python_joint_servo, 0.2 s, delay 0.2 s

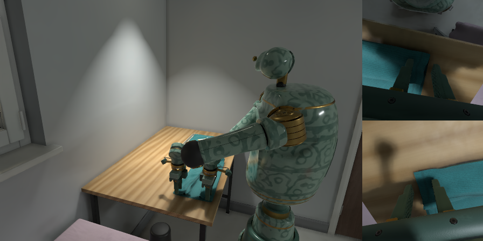R joints 43 -18 -36 54 148 118 5, 472 47 32, -1 -3 -100, -9 -100 3, 34. L joints 79 19 -117 111 83 -77 118, 317 55 33, 0 -3 -100, 10 99 -3, 33. Torso joints 366. Base. Camera 207 1008 704, 25 -92 -30, -96 -26 2
right.servo_j([0.744, -0.317, -0.632, 0.950, 2.589, 2.060, 0.086])
right.gripper.move(0.034)
left.servo_j([1.384, 0.335, -2.050, 1.937, 1.444, -1.345, 2.058])
left.gripper.move(0.033)
torso.move(0.366)
base.move(0.000, 0.000, 0.000)

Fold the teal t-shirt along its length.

right.servo_j([0.770, -0.313, -0.686, 0.880, 2.656, 1.995, 0.149])
left.servo_j([1.346, 0.353, -2.047, 1.912, 1.398, -1.298, 2.016])
